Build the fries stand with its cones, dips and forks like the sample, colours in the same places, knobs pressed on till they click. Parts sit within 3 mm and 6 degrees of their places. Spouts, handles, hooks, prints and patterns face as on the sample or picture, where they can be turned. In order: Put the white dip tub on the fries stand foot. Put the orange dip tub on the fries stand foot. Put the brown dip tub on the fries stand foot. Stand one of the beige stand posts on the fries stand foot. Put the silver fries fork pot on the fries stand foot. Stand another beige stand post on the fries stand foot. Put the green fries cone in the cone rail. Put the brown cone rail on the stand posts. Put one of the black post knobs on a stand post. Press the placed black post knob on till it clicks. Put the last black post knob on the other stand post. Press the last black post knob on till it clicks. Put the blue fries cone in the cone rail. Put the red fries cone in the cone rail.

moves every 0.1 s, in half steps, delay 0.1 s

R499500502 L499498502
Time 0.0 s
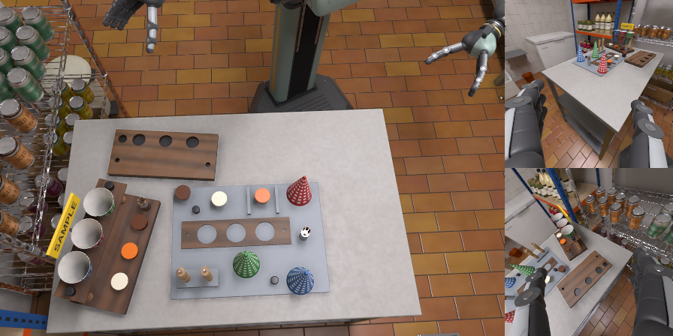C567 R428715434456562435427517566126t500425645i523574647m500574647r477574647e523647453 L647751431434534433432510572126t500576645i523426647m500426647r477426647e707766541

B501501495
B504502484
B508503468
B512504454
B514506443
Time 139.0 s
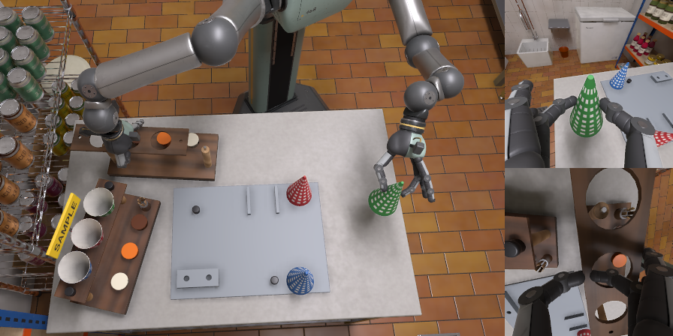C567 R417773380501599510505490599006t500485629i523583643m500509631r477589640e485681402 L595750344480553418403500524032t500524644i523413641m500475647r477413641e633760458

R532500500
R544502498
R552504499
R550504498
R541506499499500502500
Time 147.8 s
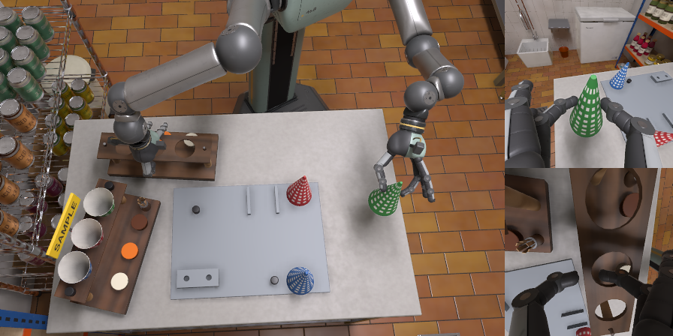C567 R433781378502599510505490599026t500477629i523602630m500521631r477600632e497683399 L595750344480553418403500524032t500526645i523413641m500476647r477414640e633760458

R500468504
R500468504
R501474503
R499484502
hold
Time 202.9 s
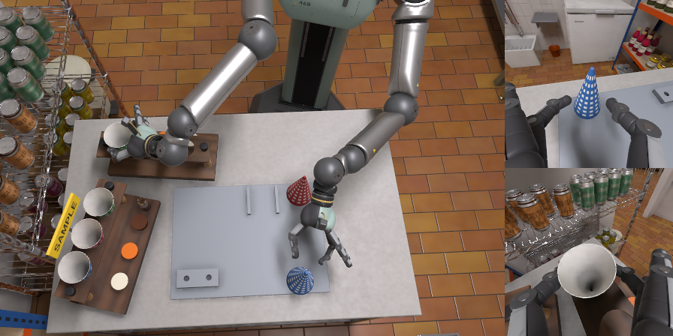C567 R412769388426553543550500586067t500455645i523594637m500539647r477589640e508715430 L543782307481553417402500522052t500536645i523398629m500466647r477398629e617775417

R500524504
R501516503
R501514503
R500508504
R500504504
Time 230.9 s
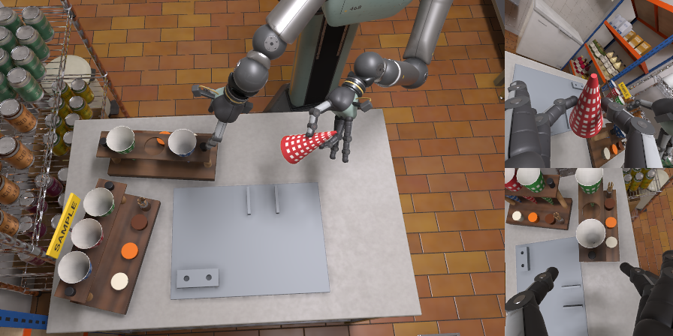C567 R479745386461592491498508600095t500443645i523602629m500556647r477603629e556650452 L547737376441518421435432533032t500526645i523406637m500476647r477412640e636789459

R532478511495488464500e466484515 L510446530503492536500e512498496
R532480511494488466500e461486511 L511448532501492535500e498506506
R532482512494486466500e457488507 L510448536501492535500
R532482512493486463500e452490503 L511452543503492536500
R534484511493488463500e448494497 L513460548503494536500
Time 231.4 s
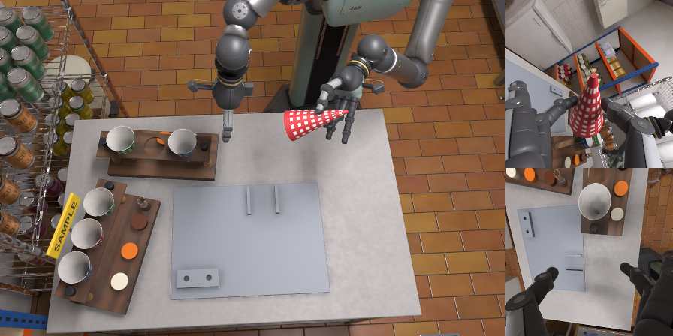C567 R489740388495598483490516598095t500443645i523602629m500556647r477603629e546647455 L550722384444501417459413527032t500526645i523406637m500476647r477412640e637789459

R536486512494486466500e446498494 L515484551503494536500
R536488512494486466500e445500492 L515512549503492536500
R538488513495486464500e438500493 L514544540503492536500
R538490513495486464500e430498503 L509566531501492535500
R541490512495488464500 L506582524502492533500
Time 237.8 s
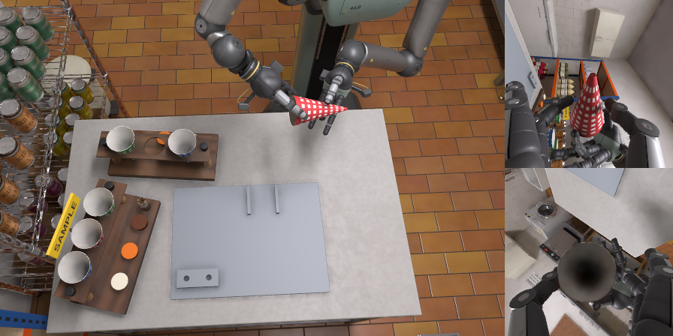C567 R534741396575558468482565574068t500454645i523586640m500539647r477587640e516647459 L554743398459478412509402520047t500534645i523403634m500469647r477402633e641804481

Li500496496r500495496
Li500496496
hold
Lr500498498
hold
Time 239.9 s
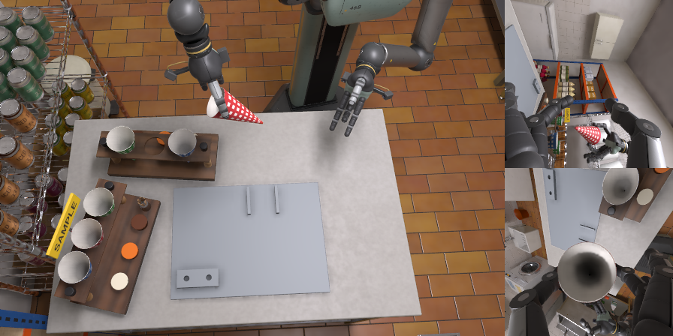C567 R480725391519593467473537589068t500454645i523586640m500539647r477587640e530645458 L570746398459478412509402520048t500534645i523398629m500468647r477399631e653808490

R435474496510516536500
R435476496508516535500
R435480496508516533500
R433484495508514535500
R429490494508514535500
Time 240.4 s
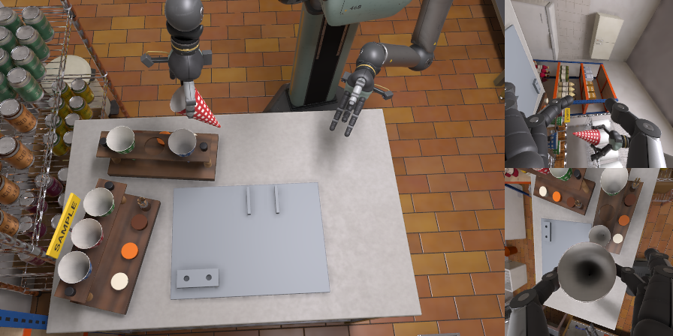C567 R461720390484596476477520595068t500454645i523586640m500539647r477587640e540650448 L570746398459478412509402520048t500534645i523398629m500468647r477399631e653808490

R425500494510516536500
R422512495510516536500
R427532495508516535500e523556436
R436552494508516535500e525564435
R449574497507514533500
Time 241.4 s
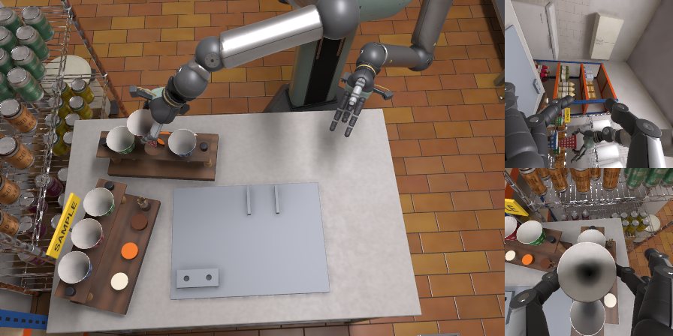C567 R434752388438578497494499600068t500454645i523586640m500539647r477587641e550682417 L570746398459478412509402520048t500534645i523398629m500468647r477399631e653808490

R502558505
R503536503
R504516501
hold
R501498503
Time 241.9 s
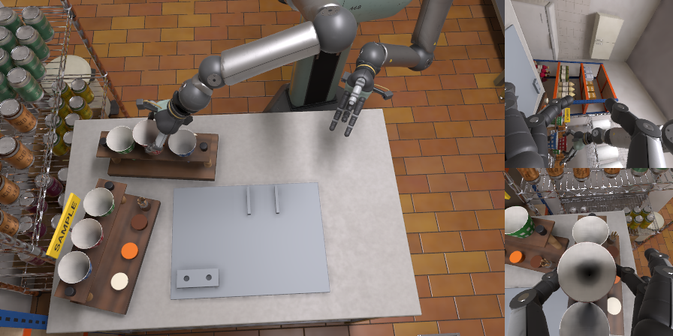C567 R433762388437578496493500600068t500454645i523586640m500539647r477587641e550687415 L570746398459478412509402520048t500534645i523398629m500468647r477399631e653808490

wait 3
R504500501
R504506501501500503500
R501516503502500505500
R501524503502500505500
R502528501503500503500
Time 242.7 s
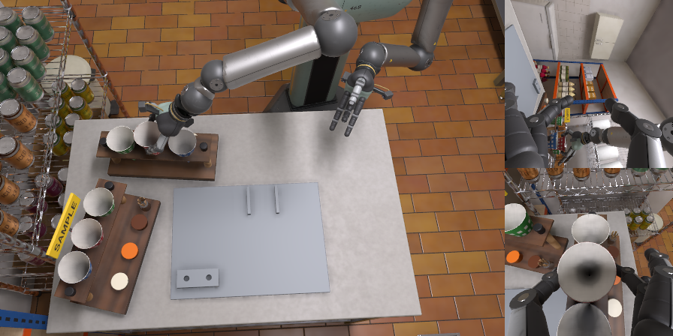C567 R434765388435576497493498600068t500454645i523586640m500539647r477587641e551690413 L570746398459478412509402520048t500534645i523398629m500468647r477399631e653808490

R504530501
R501526503
R500522504
R500516504
R503512503
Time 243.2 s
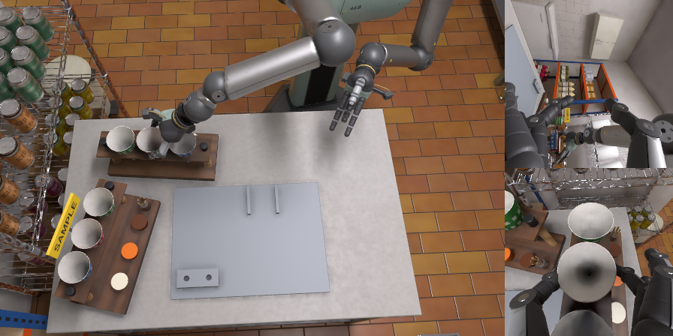C567 R434772388435576498493497600068t500454645i523586640m500539647r477587641e551695411 L570746398459478412509402520048t500534645i523398629m500468647r477399631e653808490

R504508501
R502504501
hold
hold
Rt500505500
hold
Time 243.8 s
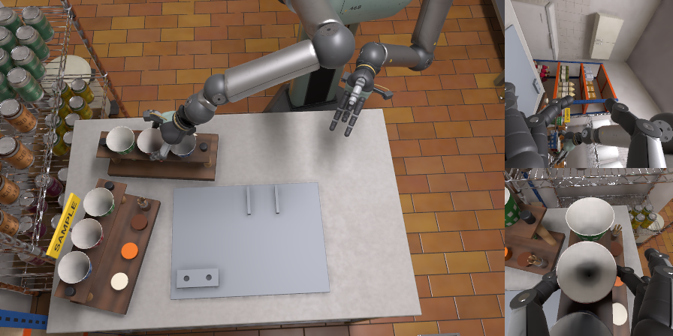C567 R434774388435576498493497600067t500454645i523586640m500539647r477587641e551696411 L570746398459478412509402520048t500534645i523398629m500468647r477399631e653808490

hold
Rt500502500m500497500
Rt500499500m500499500
Rm500501500
Rt500499500
Rt500499500m500501500
Rt500498500m500501500
Rt500494500i500501499m500506500r500501499
Rt500491500i500508495m500511500r500508495
Rt500491500i500512492m500512500r500511493
Rt500495500i500511493r500511493
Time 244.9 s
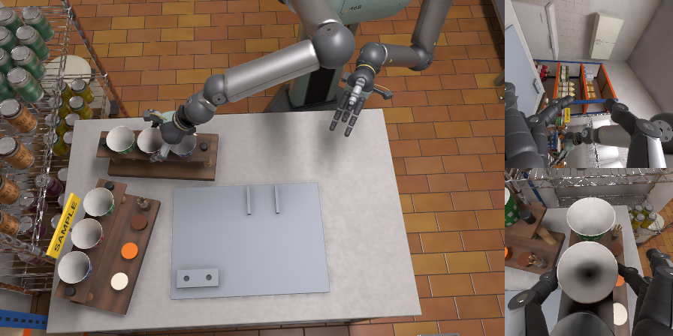C567 R434774388435576498493497600085t500446645i523592636m500549647r477593637e551696411 L570746398459478412509402520048t500534645i523398629m500468647r477399631e653808490

Rt500498500i500509494r500508493
Rt500501500r500505495
Ri500503497r500504497
hold
Ri500501499
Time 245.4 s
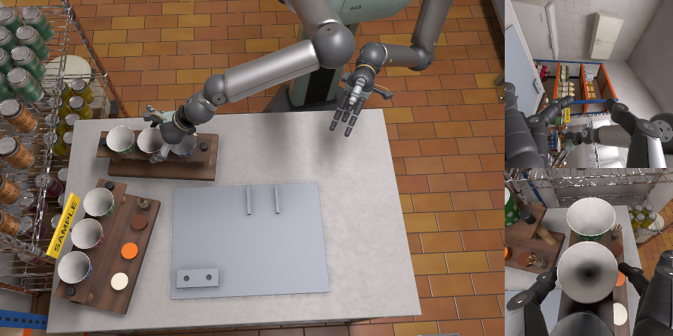C567 R434774388435576498493497600090t500446645i523600632m500553647r477601631e551696411 L570746398459478412509402520048t500534645i523398629m500468647r477399631e653808490

hold
Ri500503498
R503496503i500504497
R505492504i500502498
R507482503
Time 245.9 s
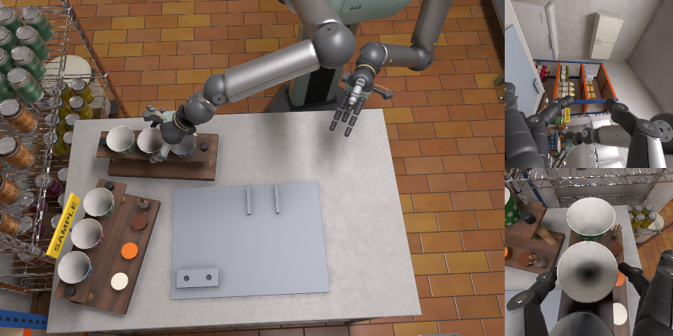C567 R434774388435576498493497600090t500446645i523602630m500553647r477603629e551696411 L570746398459478412509402520048t500534645i523398629m500468647r477399631e653808490

R509472504i500501499
R516458504e514474514
R524442505e520466521
R531428503e529464524
R537420504e536462529
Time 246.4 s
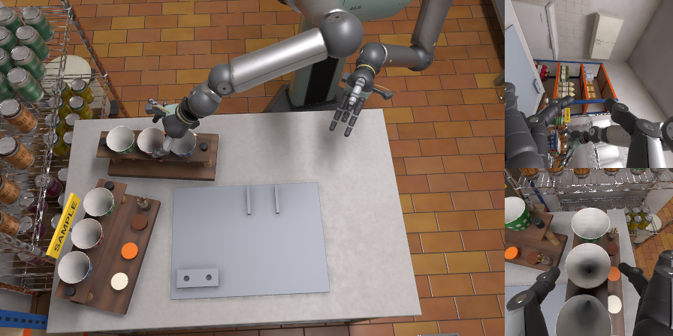C567 R439761388435576498493497600090t500446645i523601630m500553647r477603629e556688416 L570746398459478412509402520048t500534645i523398629m500468647r477399631e653808490

R541420505e535464531
R539418505e534466533
R533432504e528472528
R524452505
R514472503
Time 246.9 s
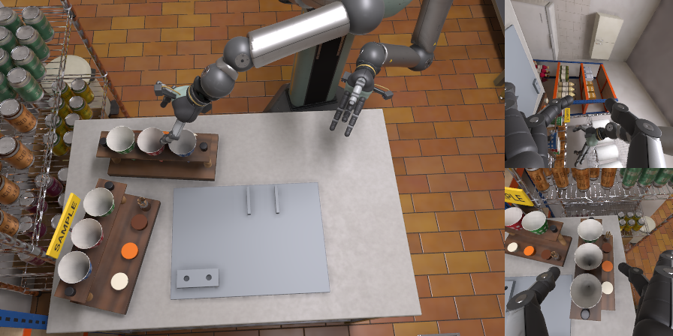C567 R448743388435576498493497600090t500446645i523601630m500553647r477603629e565680424 L570746398459478412509402520048t500534645i523398629m500468647r477399631e653808490

hold
hold
hold
L503498503
hold
hold
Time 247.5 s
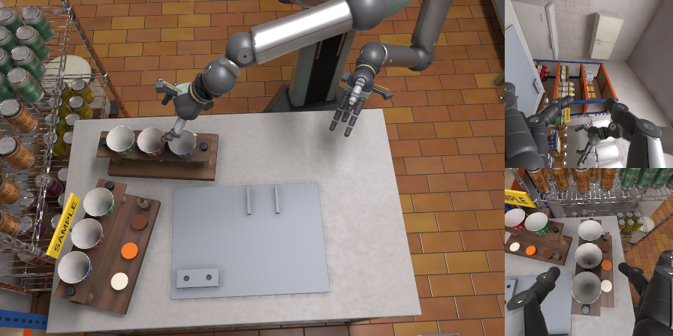C567 R448742388435576498493497600090t500446645i523601630m500553647r477603629e565679424 L570746398459478412509402520048t500534645i523398629m500468647r477399631e653808490

hold
hold
hold
hold
hold
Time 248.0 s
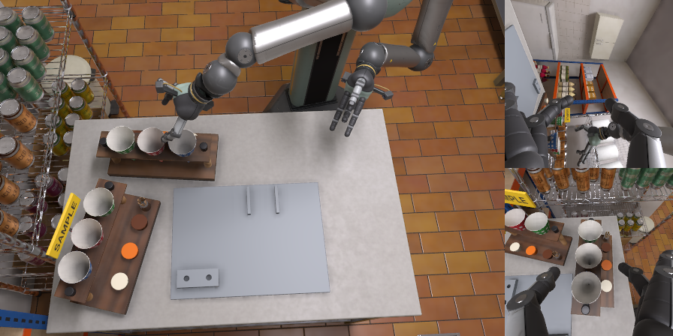C567 R448742388435576498493497600090t500446645i523601630m500553647r477603629e565679424 L570746398459478412509402520048t500534645i523398629m500468647r477399631e653808490

hold
hold
hold
hold
hold
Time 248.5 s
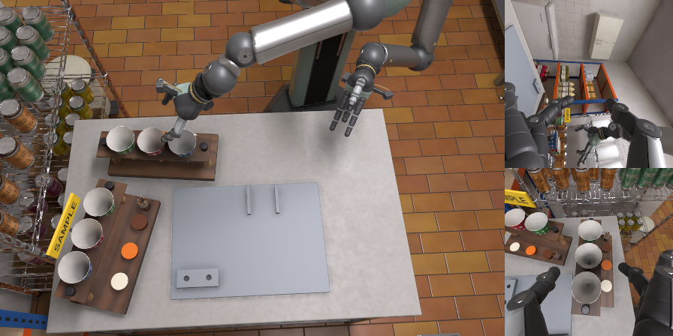C567 R448742388435576498493497600090t500446645i523601630m500553647r477603629e565679424 L570746398459478412509402520048t500534645i523398629m500468647r477399631e653808490

done
